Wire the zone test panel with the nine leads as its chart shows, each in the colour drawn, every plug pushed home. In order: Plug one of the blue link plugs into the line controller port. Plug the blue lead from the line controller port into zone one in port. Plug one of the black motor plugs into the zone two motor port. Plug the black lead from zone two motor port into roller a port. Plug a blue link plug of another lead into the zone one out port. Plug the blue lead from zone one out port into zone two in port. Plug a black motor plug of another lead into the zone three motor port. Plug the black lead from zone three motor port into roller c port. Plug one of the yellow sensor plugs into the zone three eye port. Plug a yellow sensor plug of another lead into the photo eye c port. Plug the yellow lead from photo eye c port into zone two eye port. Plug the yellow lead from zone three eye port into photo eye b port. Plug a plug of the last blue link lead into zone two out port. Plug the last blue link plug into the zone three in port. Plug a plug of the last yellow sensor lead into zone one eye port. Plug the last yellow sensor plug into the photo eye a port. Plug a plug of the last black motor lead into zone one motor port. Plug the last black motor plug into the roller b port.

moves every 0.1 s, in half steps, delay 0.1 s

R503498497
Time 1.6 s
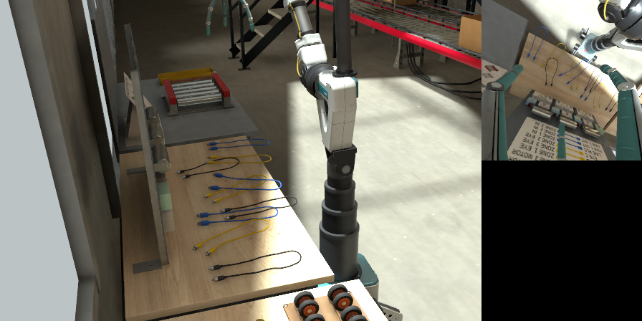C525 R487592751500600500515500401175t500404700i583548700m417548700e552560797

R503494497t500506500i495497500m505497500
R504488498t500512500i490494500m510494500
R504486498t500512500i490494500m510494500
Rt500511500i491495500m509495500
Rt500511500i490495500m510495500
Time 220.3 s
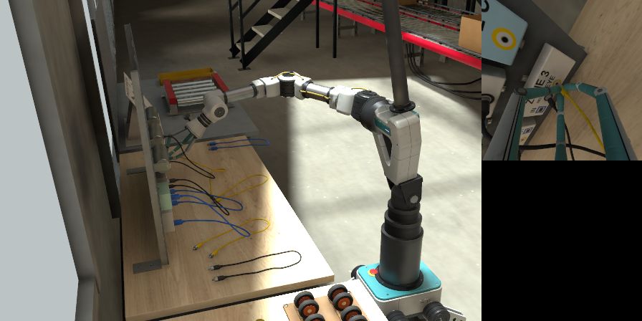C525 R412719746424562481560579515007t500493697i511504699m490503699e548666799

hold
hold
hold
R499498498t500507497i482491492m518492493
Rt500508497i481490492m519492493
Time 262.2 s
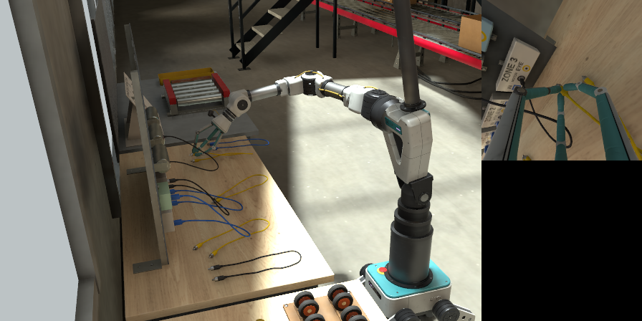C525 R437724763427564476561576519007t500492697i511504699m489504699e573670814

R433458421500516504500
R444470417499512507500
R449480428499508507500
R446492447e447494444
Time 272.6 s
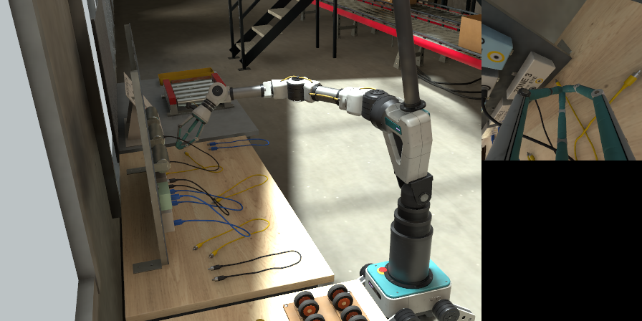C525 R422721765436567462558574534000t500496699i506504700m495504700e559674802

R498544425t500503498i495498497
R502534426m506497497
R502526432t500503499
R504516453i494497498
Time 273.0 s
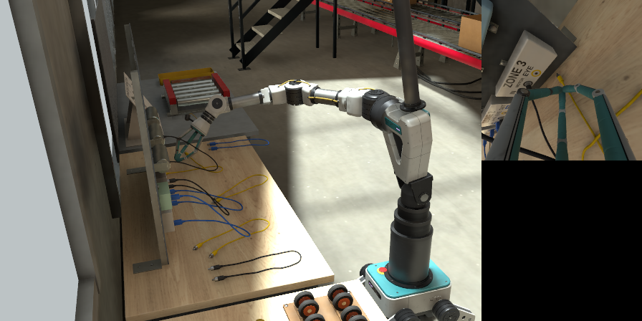C525 R422729753436567462558574534000t500496698i506504699m495504700e557676799

hold
Rt500509497i487492495m514492494
Rt500516493i478487490m522487489
Rt500518493i477486489m524485488
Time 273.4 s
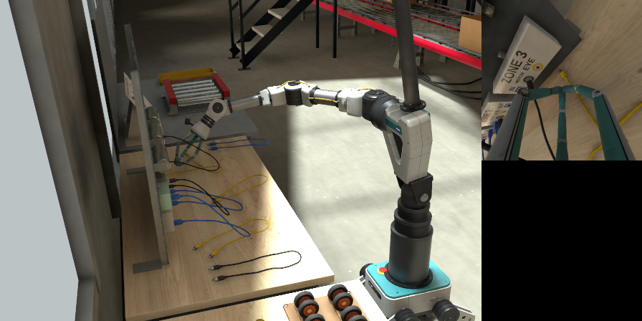C525 R422730750436567462558574534000t500497698i505503699m496504700e556676799

hold
Rm524485488
hold
Ri477486489
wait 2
R491502495500510500500t500515494i480487490m521486489
R477512492500522500500t500503498i491494495m509493495
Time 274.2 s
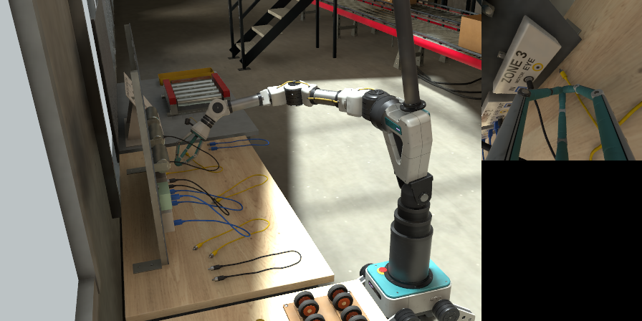C525 R421730750436567463558574533000t500497698i505503699m496504700e556676798

R464520487502534499500t500491501i505502499m495502499e468484459
R457526485503538501500t500487501i510505500m490505500e462480451
R463524485501532502500
R474526489501522502500
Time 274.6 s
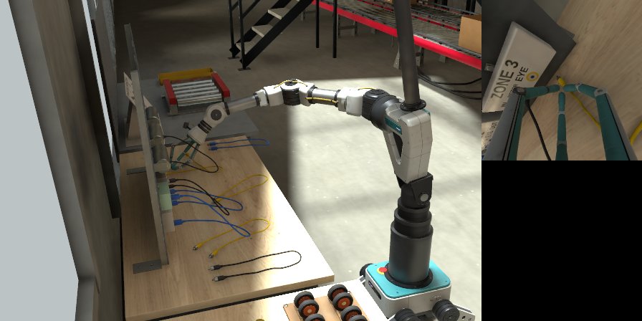C525 R414734749430567476563574522017t500485699i513507699m488507700e551673792

R484530493
R492530497500506500500t500503500i498499500m503498500
R499524498t500505500i496498500m505497500
R504514498i496498500m505497500
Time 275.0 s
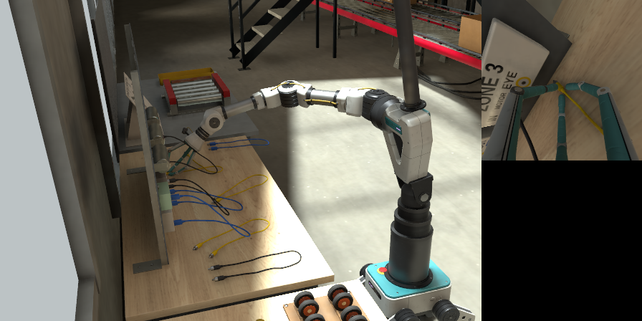C525 R412739749428567479564574518013t500487699i512505699m489505699e549674789

Rt500505500i496500500m505499500
Rt500500499i496500501m501502500
R506506500502500499500i496500501
Ri496500501
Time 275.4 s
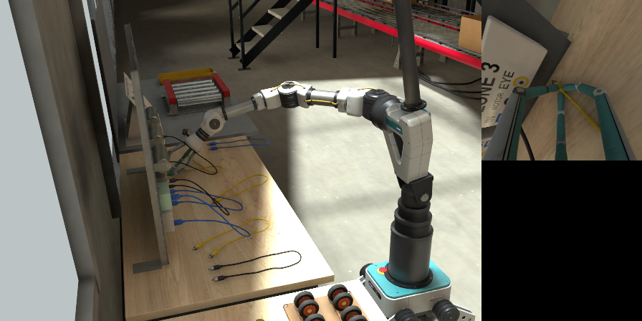C525 R412740749428567479564575518008t500486699i508502699m491502699e549674789

R506506500t500504499i497501499m505500499
Rt500506499i496500498m507500498
hold
hold
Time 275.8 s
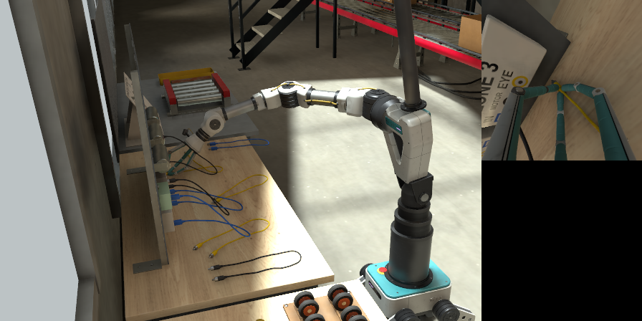C525 R412740749428566480564575518007t500487699i508502699m491502699e549674789

R508486499
R513464499
R528442499500502504500
R544424497496504512500
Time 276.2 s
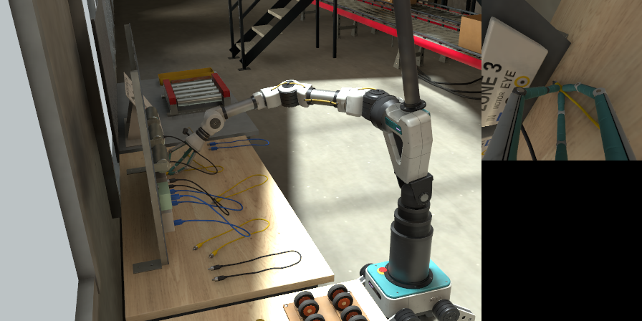C525 R413736749428567480564575518006t500490699i508503699m492504699e550672791

R559418497496506517500
R563420496495508519500
R545432493495506515500
R520446490496504512500e517476515
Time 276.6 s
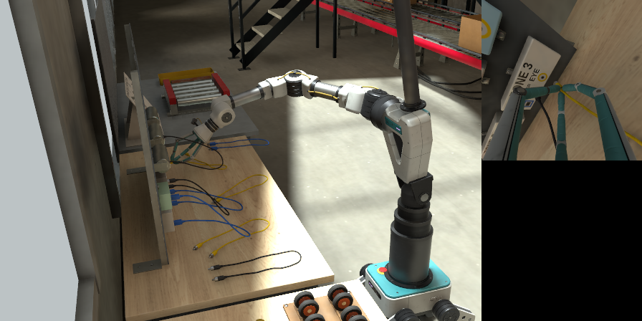C525 R421723749421558481557581514006t500490699i508503699m492504699e558663800

R503468490
hold
hold
hold
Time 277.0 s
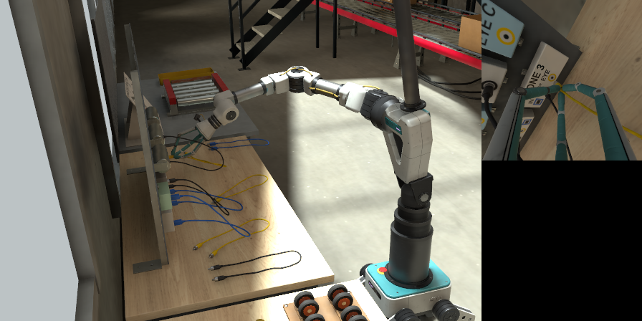C525 R421719748419556481554583513006t500490699i508503699m492504699e559661801

hold
hold
hold
hold
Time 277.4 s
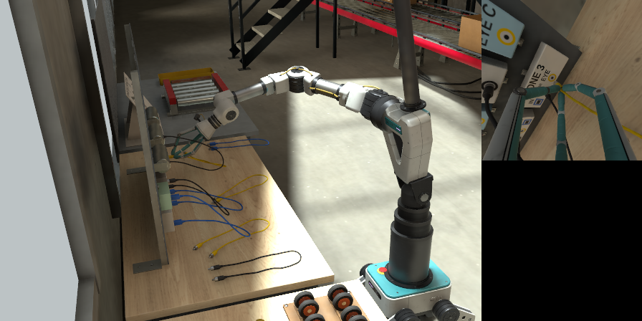C525 R421719748419556481554583513006t500490699i508503699m492504699e559661801

hold
hold
hold
hold
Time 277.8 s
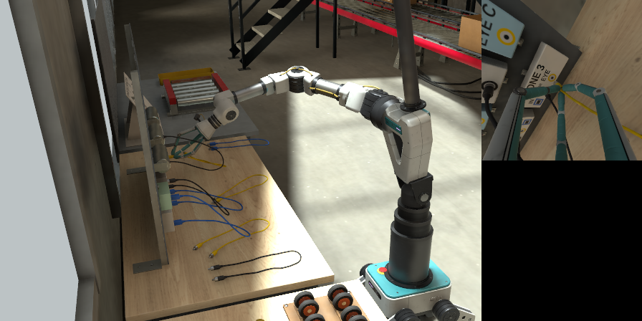C525 R421719748419556481554583513006t500490699i508503699m492504699e559661801

hold
hold
hold
hold
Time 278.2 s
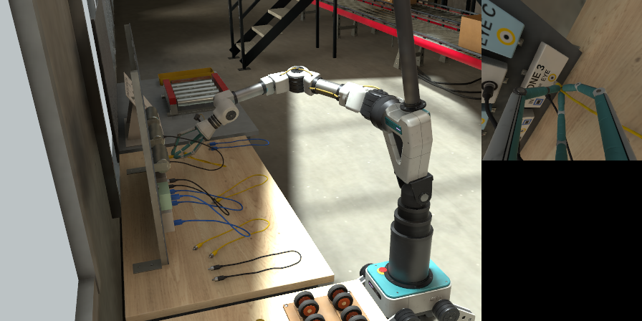C525 R421719748419556481554583513006t500490699i508503699m492504699e559661801

hold
hold
hold
hold
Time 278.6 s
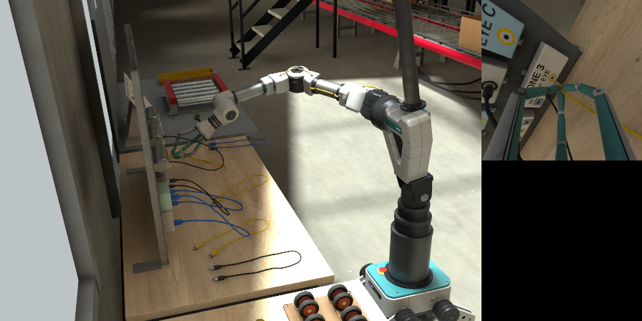C525 R421719748419556481554583513006t500490699i508503699m492504699e559661801

hold
R495496498500502500500
R486496497
R483498496
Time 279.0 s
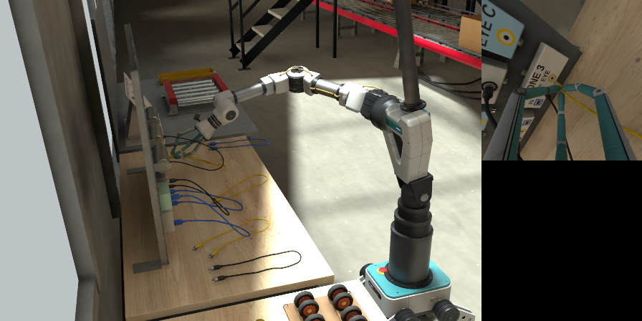C525 R420719748419556482555583512006t500490699i508503699m492504699e558661800

R484498493
R488496496
R489494494
R491496493501500502500
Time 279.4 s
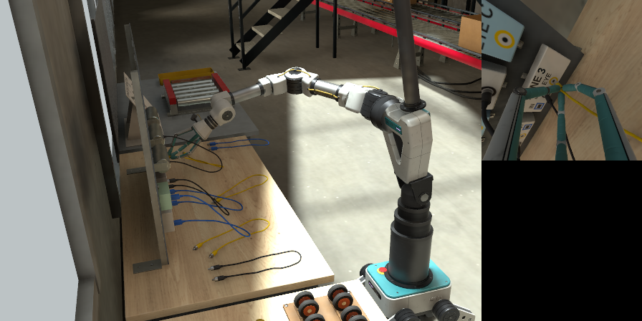C525 R417719748419556482555583512006t500490699i508503699m492504699e556662798

R494498492500500504500
R497500493499500509500
R498502494497500514500
R498504494497500519500
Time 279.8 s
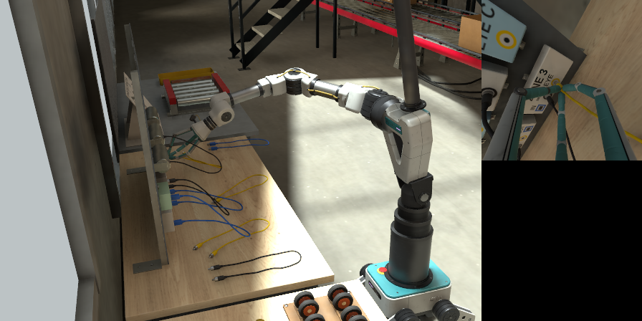C525 R415720747417553482552585512005t500491698i509504699m492504699e556662797

R499504492496500521500
R499504492496500523500m505497499
R499502492496500521500
hold
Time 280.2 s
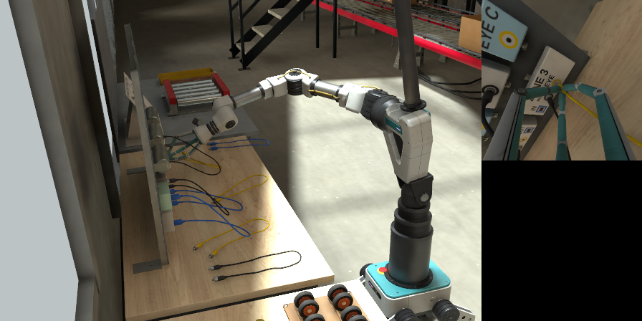C525 R415720747411542481541591510005t500492698i509504699m493505699e557664799

R498498494497500508500
hold
hold
hold
